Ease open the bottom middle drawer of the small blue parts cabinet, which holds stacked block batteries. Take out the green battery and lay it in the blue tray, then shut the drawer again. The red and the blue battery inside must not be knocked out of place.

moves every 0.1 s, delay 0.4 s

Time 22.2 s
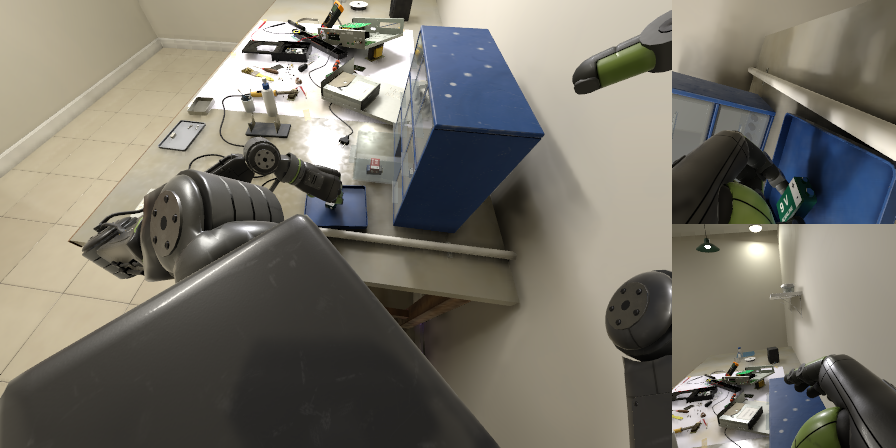C558 R544508293451558565552459575096t515488623i521606624m504606625r487607622l472604602e586558257 L500622347528586542410508544012t515473624i515437625m506455563r490457556l478458551e409593295

hold
L501499500
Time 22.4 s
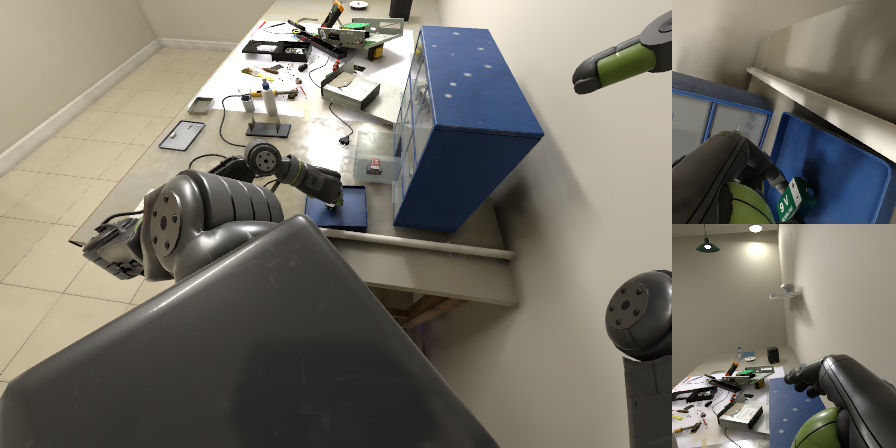C558 R544508293451558565552459575096t515488623i521606624m504606625r487607622l472604602e586558257 L500623347528586542410508544012t515473624i515437625m506455563r490457556l478458551e409593294

L501498500
hold
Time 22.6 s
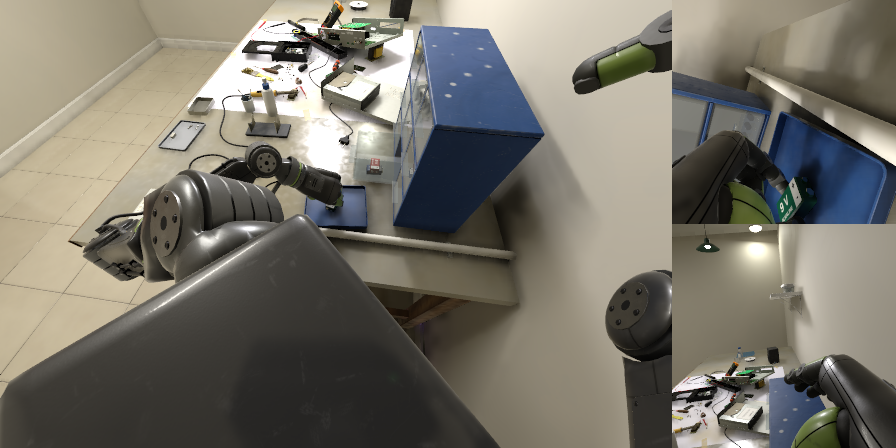C558 R544508293451558565552459575096t515488623i521606624m504606625r487607622l472604602e586558257 L500624347529586542410508544012t514472624i515437625m506455563r490457556l478458551e409593294

hold
hold
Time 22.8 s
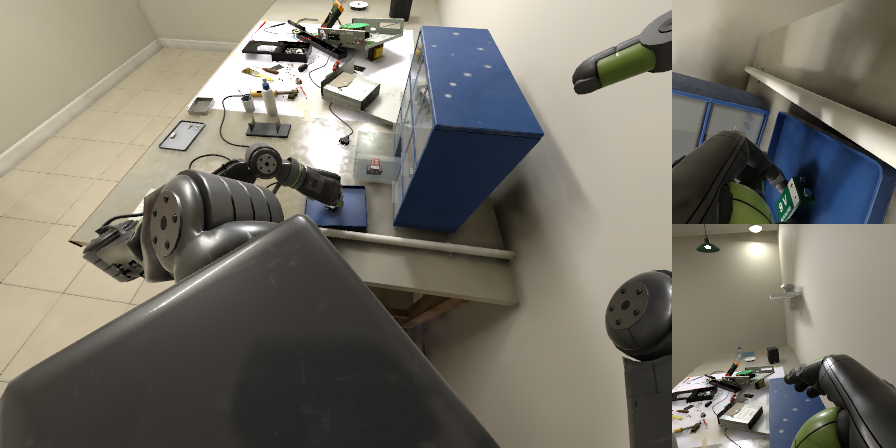C558 R544508293451558565552459575096t515488623i521606624m504606625r487607622l472604602e586558257 L500624347529586543410508544012t514472624i515437625m506455563r490457556l478458551e409593294

hold
Lt501493498i501507498
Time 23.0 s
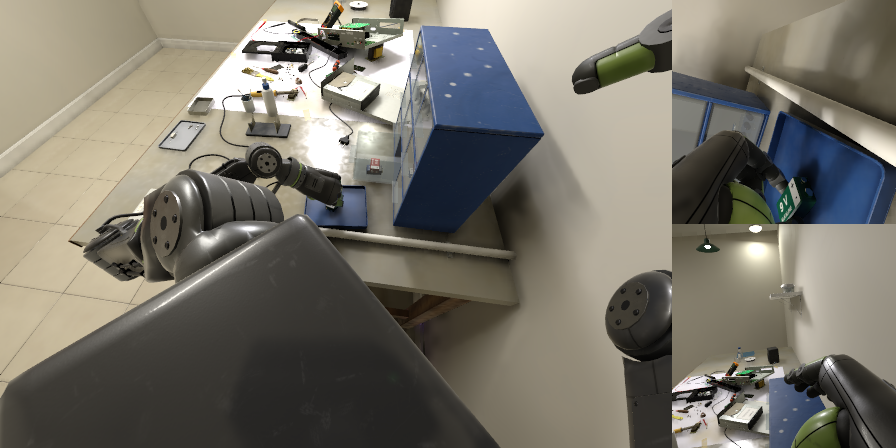C558 R544508293451558565552459575096t515488623i521606624m504606625r487607622l472604602e586558257 L500624347528586542410508544012t514472624i515437625m506455563r490457556l478458551e409593294

L500498500t500499500i500501500
Lt500502500i500498500
L501497499t500504500i500496500
L501493499t500510500i500489500m500500502r500501502l500501501
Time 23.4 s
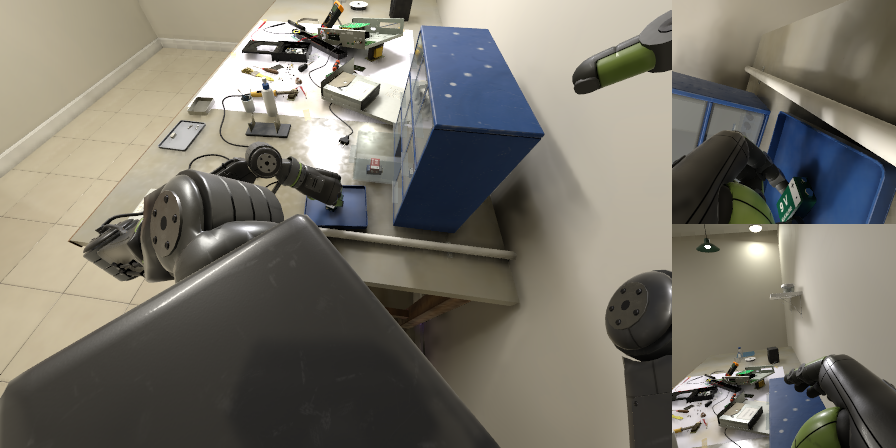C558 R544508293451558565552459575096t515488623i521606624m504606625r487607622l472604602e586558257 L500624347528586542410508544012t514472624i515437625m506455563r490457556l478458551e409593294

L501488499t500521500i500477500m500501506r500503503l501503503
L500481499t501527500i500471500m500502508r500502506l500502505
